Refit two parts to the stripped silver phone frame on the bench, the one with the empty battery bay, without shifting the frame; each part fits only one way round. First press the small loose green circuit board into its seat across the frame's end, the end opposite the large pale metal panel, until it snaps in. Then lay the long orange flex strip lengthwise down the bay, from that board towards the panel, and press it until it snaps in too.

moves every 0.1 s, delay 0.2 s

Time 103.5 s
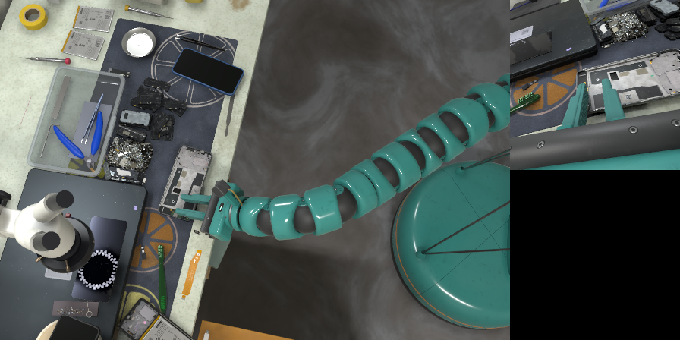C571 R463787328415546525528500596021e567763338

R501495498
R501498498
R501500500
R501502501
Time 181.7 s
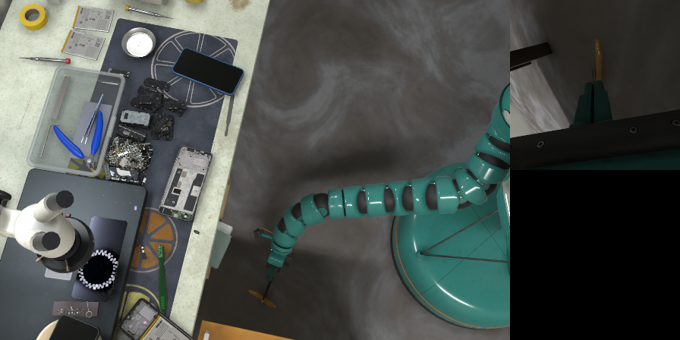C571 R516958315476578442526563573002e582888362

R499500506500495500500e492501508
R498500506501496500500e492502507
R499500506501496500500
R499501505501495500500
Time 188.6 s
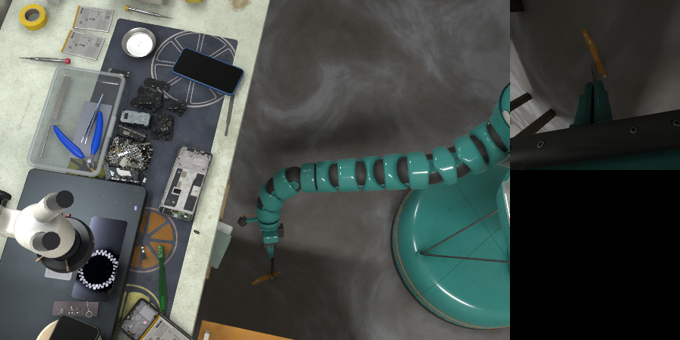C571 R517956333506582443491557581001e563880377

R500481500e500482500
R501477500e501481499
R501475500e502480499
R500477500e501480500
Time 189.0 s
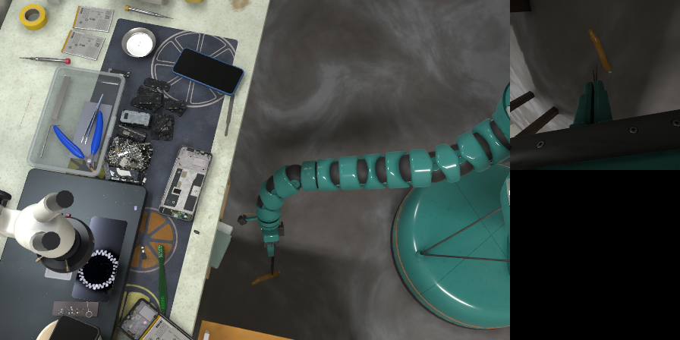C571 R517948333506582443491557581001e563873376

R501480500500499500500e500481501
R501481499e499482501
R501481500e500481500
R500482501e500482501
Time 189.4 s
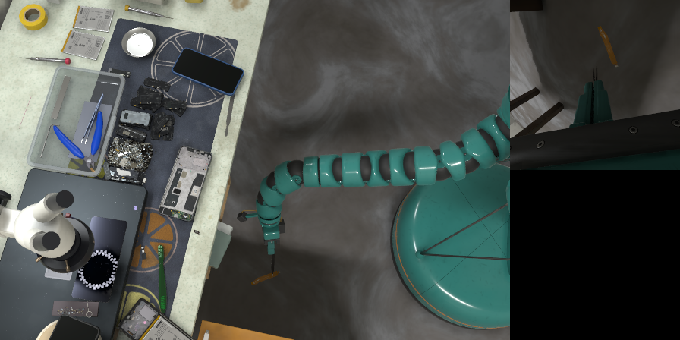C571 R517939333506582443490557581001e564864376

R500484500e500484501
R501485499e500485500
R501485500e500485501
R500482500e500483501
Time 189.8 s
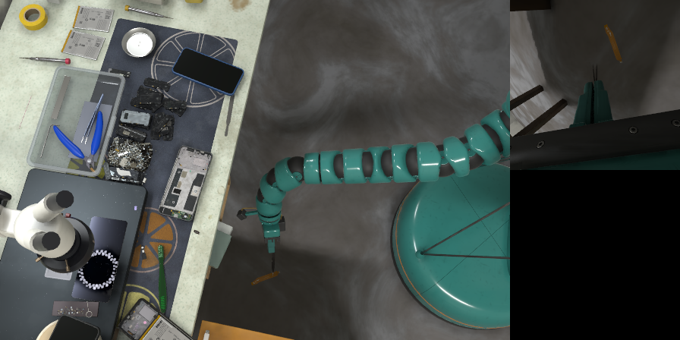C571 R517933333507582443490557581001e564858376

R500482500e500483501
R501483500e500484500
R501484500e500484500
R500484500e500484501
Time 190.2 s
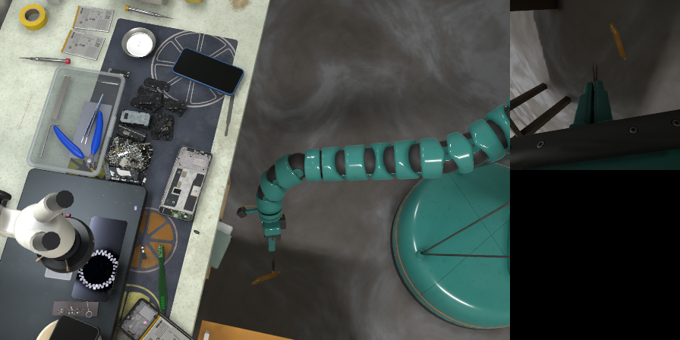C571 R517926333507582443490557581001e564851376

R500483500e500484501
R501483500e501484500
R501483500e501484500
R501484500e500484501
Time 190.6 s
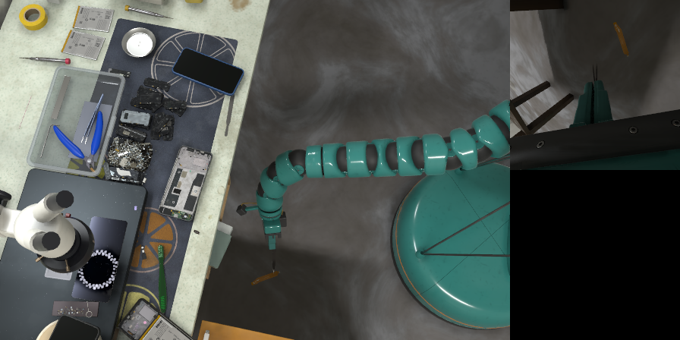C571 R517919333506582443490557581001e564844376

R501484499e499483501
R501482499e500482500
R500482500e500483501
R500481500e500483501
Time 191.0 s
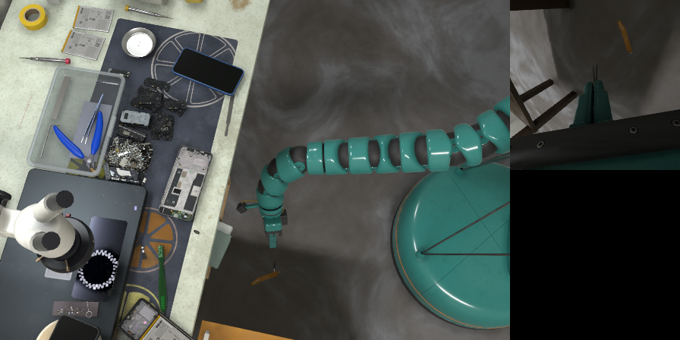C571 R517912333507582443490557581001e564837376

R500481500e500481501
R500482500e499481501
R501482500e500482500
R501481500e501483500
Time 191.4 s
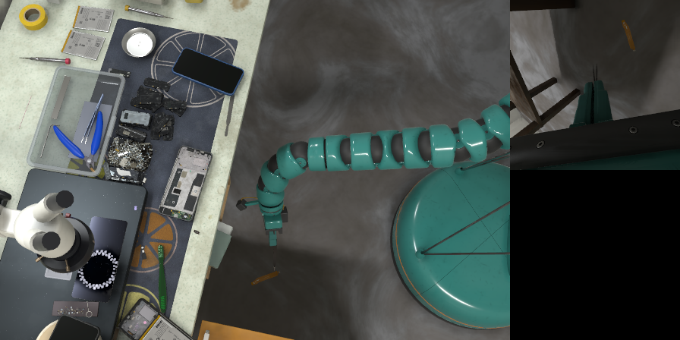C571 R517905333507582443490557581001e563829376

R501481500e501483500
R501484500e500484501
R501483499e500483500
R500482500e499482501
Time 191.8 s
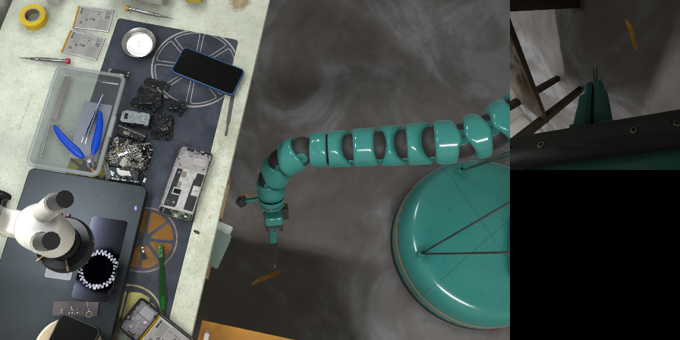C571 R517897333506582443490557581001e564823376

R500483500e499483501
R501484500e500484501
R501482500e501483500
R500482500e500483501
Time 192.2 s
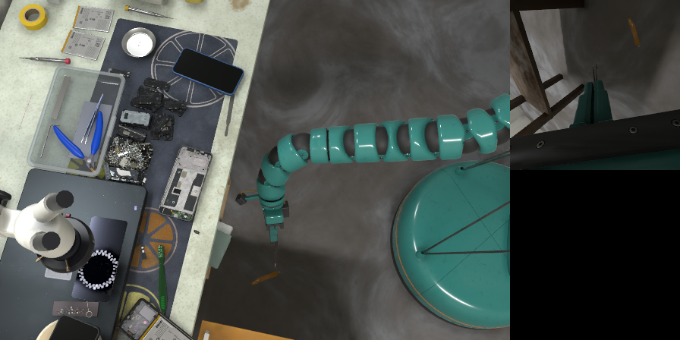C571 R517891333507582443490557581001e564816376

R501483499e500484501
R501483500e500482501
R501483500e499482501
R500487500e497483503
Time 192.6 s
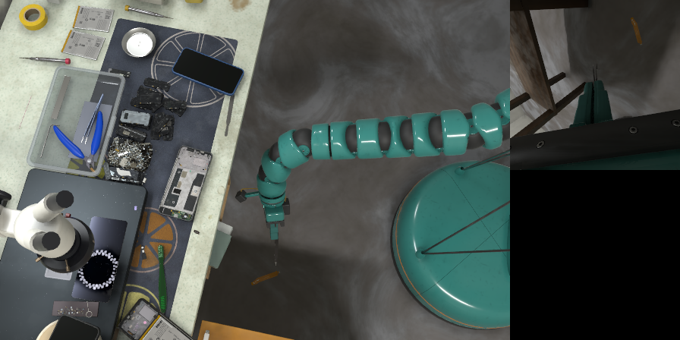C571 R517883333507582443490557581001e564808376

R500491500e498488502
Re500495501
hold
hold
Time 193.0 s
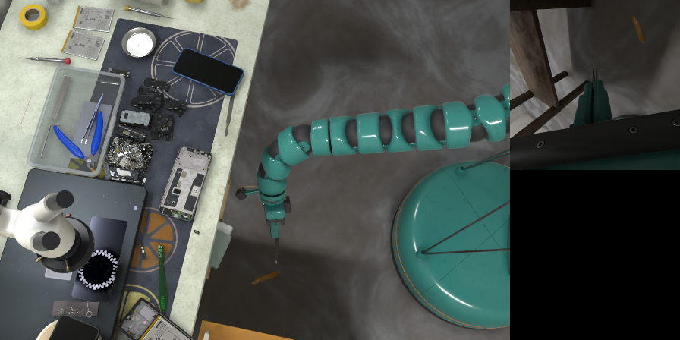C571 R517880333507582443490557581001e563804377

R502512495502500504500
R503527489503499507500
R504536482502498510500
R501533476500498514500
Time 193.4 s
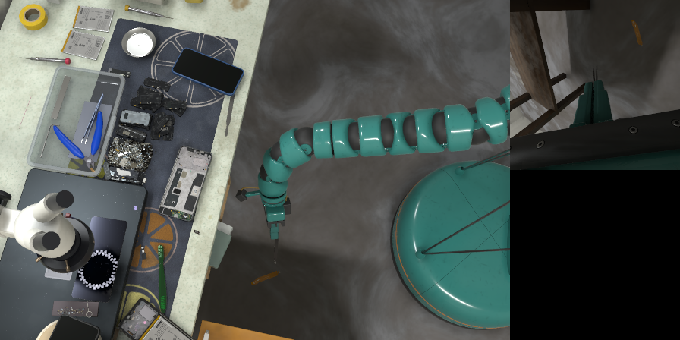C571 R518886331503583445487555583001e566809374

R498528465498499518500
R497520457494501521500
R494506450489503524500
R492492448486506526500
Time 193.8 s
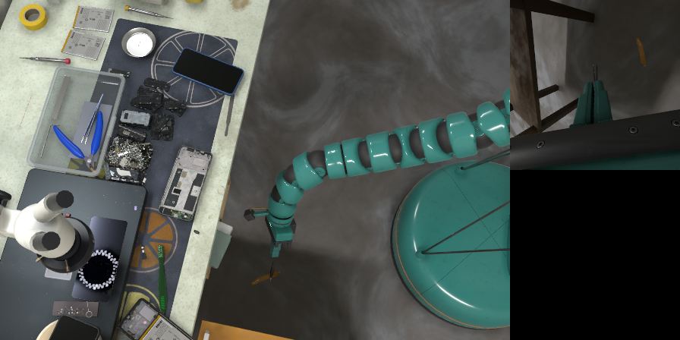C571 R517898318485580442473553581001e576825369

R491477453482509526500
R492468462480512525500
R492461475478515522500
R492456485478518519500
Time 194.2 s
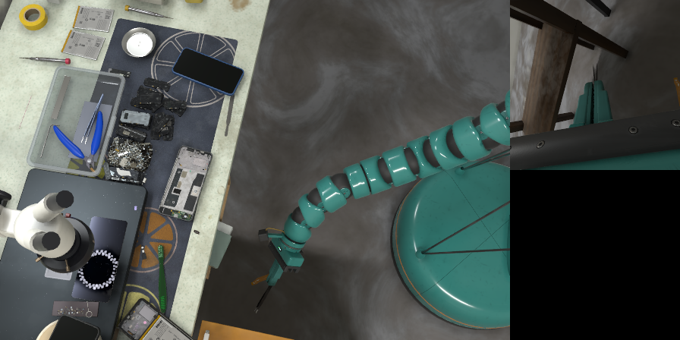C571 R514891299454555430462559572001e592841366

R491454500478521516500
R489452509479523513500e532512486
R491464514484519508500
R493472512489514505500
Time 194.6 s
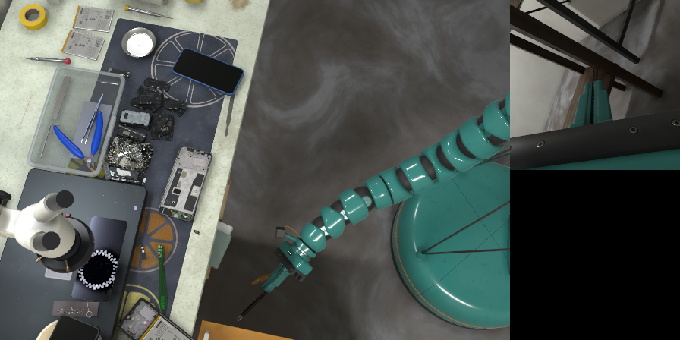C571 R510873297427522436466571562001e606850362

R494478510492510503500
R495478509493509502500
R495479509493509502500
R495481510493509502500
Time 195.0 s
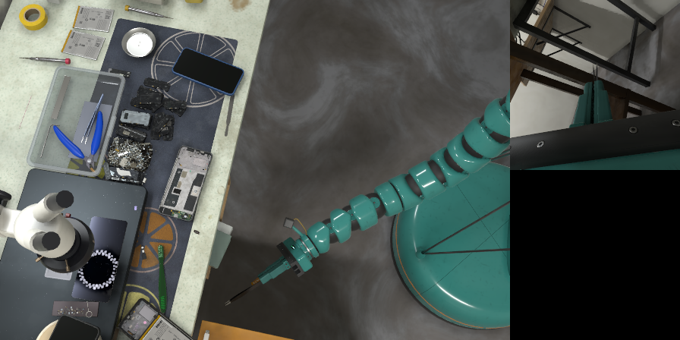C571 R506863301416511446473577557001e610850359

R496482509493509500500
R497482507492509499500e505498494
R496479509491510499500e503498495
R497477507491510499500e502496494
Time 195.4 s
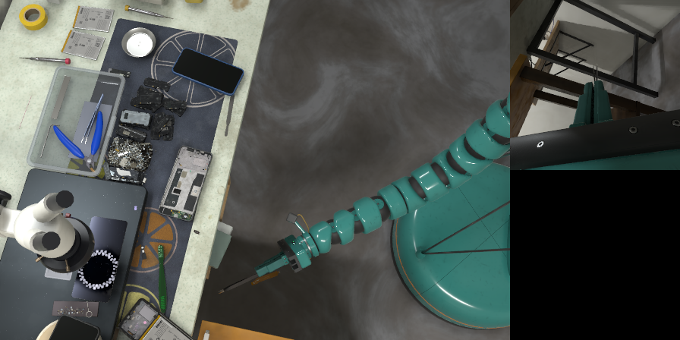C571 R504857305410506457481583552001e612849357

R497479508490510496500
R500483505485512491500
R504488502482513485500
R512495492481510480500
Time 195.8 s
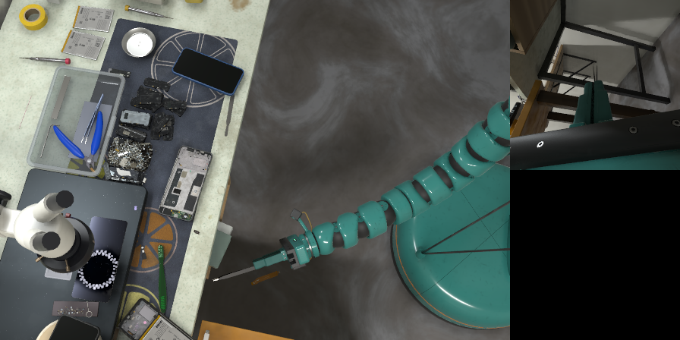C571 R503849308405507470494592540001e613847352

R518499484482505476500
R524493482487501474500
R526479485493497476500
R523463494501495485500
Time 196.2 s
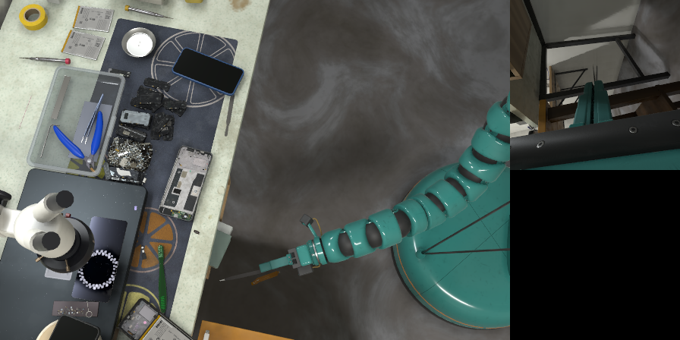C571 R509847303409531474528595516001e619836341

R518450504507495494500
R516444509510496501500
R517443509512496504500
R519446511515496505500
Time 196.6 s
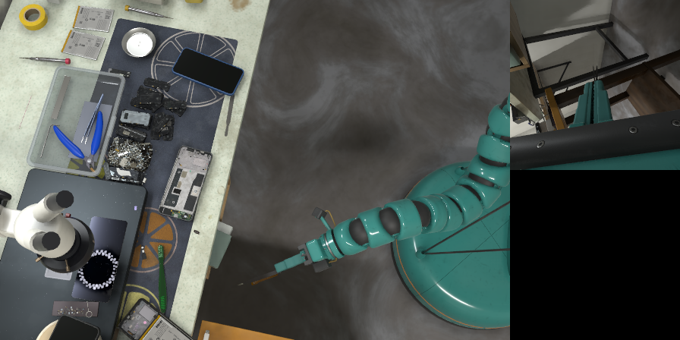C571 R518829304416544470538589524001e622823335

R518448514518495504500
R510448517520495503500
R502447518520496503500e477468493
R497445516517497503500e476463492
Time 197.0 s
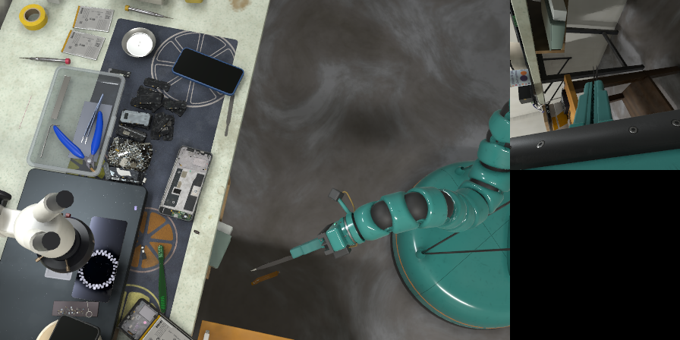C571 R525808309415546474530583548001e620814332

R496441513513497504500e476461493
R496440512511496506500e477463497
R496440514511496507500
R491446521513496509500
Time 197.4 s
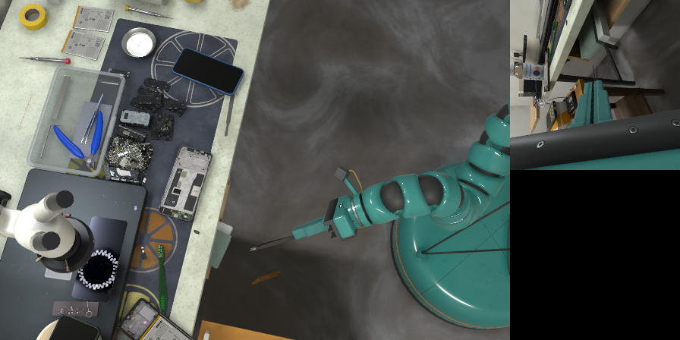C571 R523784315414546478522572565001e611799330

R485453529514497509500
R479466540514499508500
R477476548512502506500
R477484553510504505500e476494530
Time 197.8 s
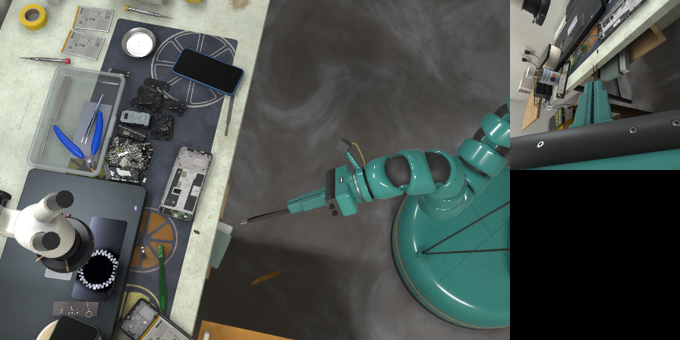C571 R517765327410539483511560579001e599789336

R478488555509505503500
R480492555510506502500
R481495557510506502500
R483498557510506501500
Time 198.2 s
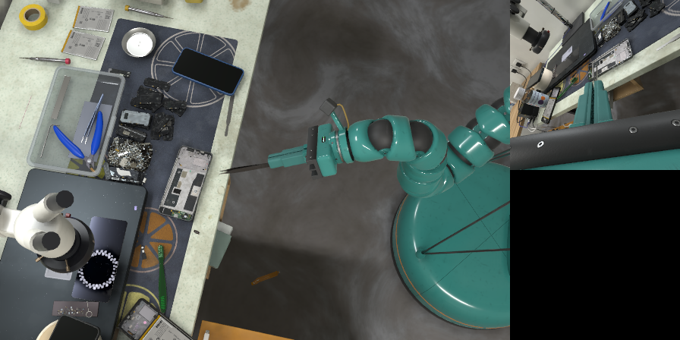C571 R507760349407537495514548586001e589786349

R484501557511506501500
R484504556512505501500
R484506557511505500500
R485507557511505500500
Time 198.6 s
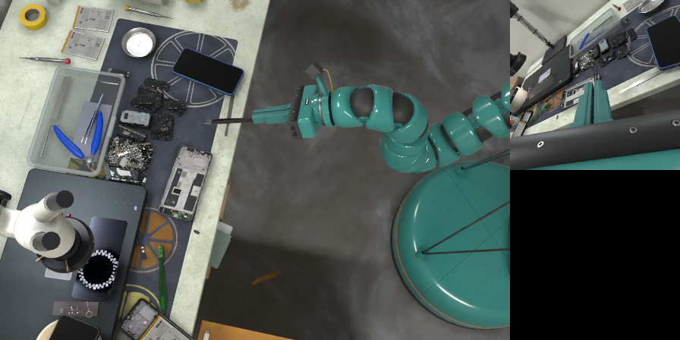C571 R500761373407535508521534592001e581788366

R486507556511505501500
R487508556511505502500e494513547
R489508556510504501500e498512555
R491507556510504501500e502509560
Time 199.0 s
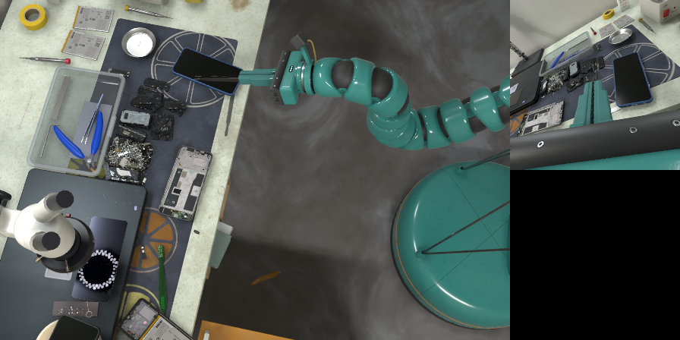C571 R493764397408532520527520594001e577792384

R492507555510504501500e506505560
R491512551510503501500e510507553
R488516543509503502500
R484521521507501502500
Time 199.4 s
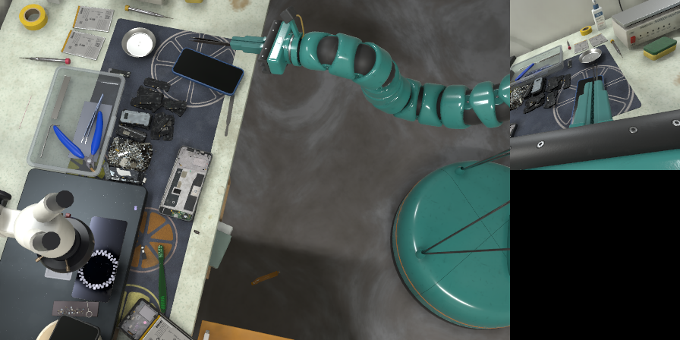C571 R488769421409528530533506594001e579795408

R483521499505500502500
R489515491
R497505493
hold
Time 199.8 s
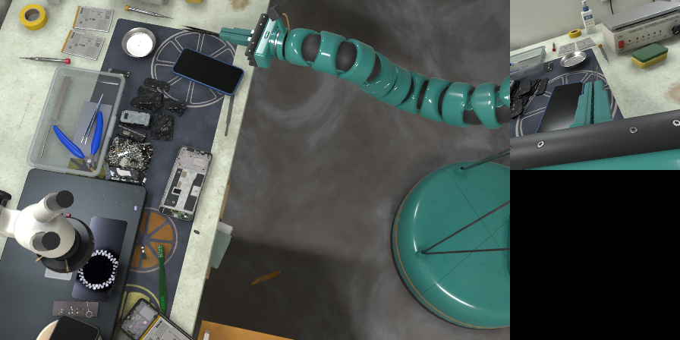C571 R482777426409525533534500594001e580800410

hold
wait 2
R500498498
R500498497
R501498497
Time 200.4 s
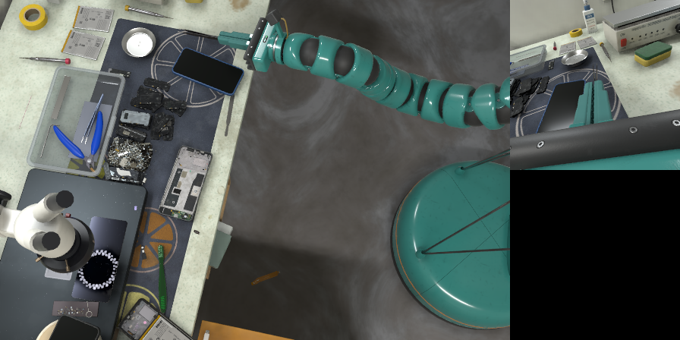C571 R482777425409524533534500594001e580800409

hold
hold
hold
R499504500
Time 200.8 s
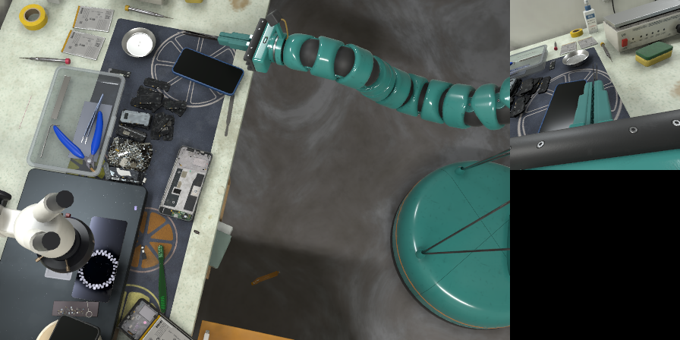C571 R482777425409524533534500594001e580800409

R498510501500499500500
R498512501
R499510501
R500508500
R501508499
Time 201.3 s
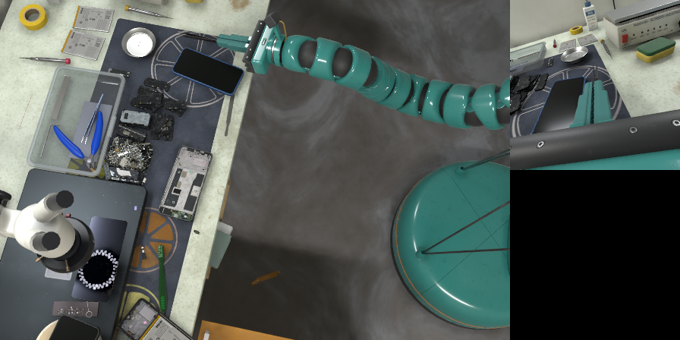C571 R481781425408524532533500594001e581803410

R502507499
R502506499
R502506499
R501506498
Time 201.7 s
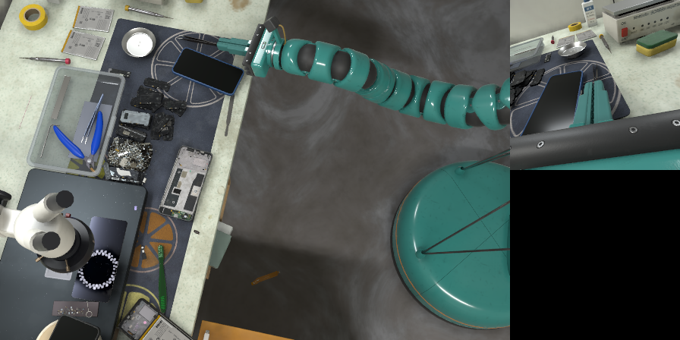C571 R481784425408524532533500594001e582806410

R501505498
R501504499
R501503499
R501502499
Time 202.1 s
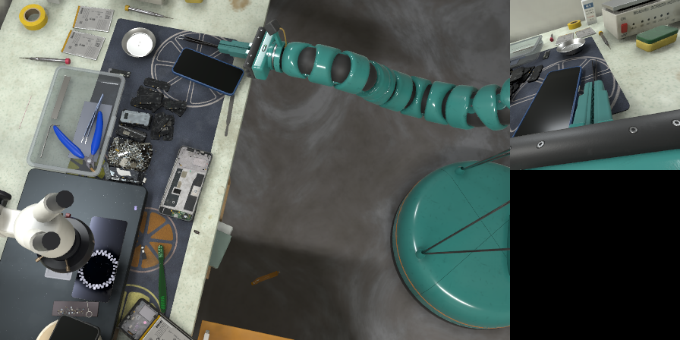C571 R482787425408524532533500594001e583807410

R501501499
hold
hold
R501500499500500500515
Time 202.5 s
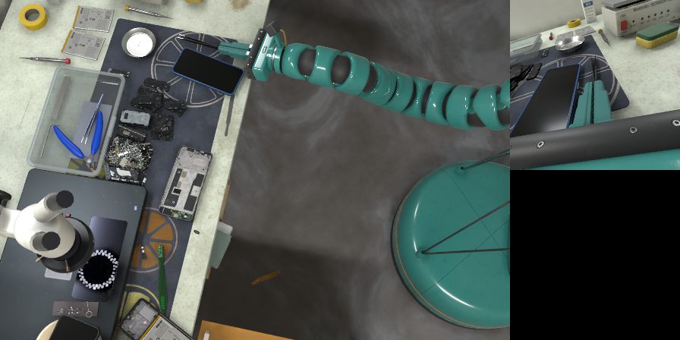C571 R482788425408524532533500594001e583808410

hold
hold
hold
hold
hold
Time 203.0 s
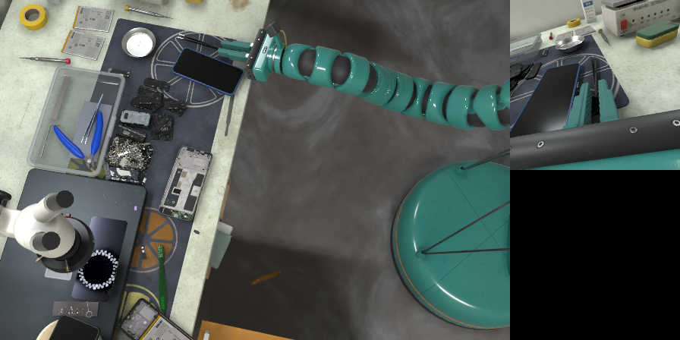C571 R482788425408524532533500594016e583808410

hold
hold
R506493497
R512486495
R517479491500500499500
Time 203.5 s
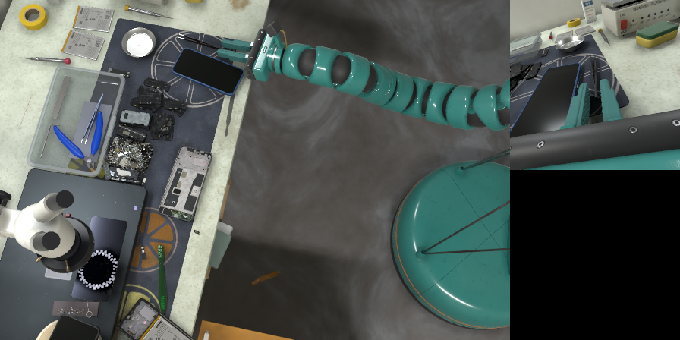C571 R483788425408524532533500594016e583808410

R520476486499499498500
R523477477499498497500e503483499
R524481468499497496500e504481498
R523488459499495494500e503484491
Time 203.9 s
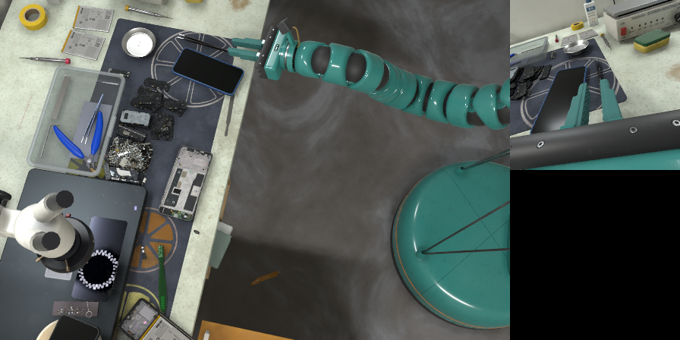C571 R491779419408526530531500595016e585803410

R522494452498494494500e504485490
R521500448498493494500e506482495
R519504445499492494500e507481497
R518505444499492494500e505481493
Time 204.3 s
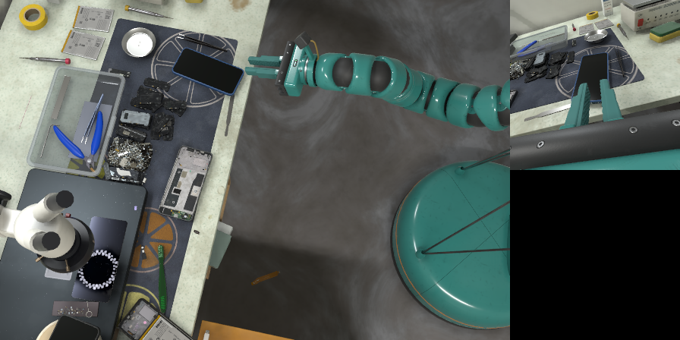C571 R500776401409534522524500597016e588796408

R518508443499492494500
R516508442499491494500
R514511442499491494500
R512516444500491494500e502488485
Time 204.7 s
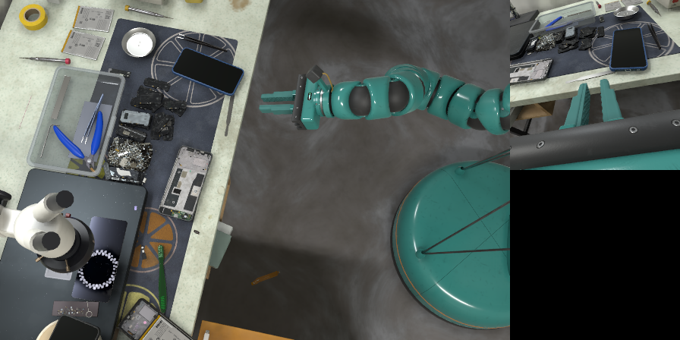C571 R507780378409541511512500599016e589792401

R511522446500491494500
R512528451500492495500
R512535454499492495500
R511539458500493495500
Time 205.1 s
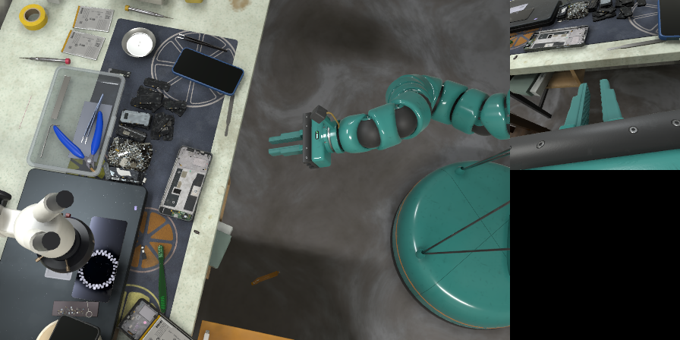C571 R512789356412548500500499600016e590792393

R511542462500493496500
R511544466500494496500
R511546469500494496500e510531486
R511549473500495497500
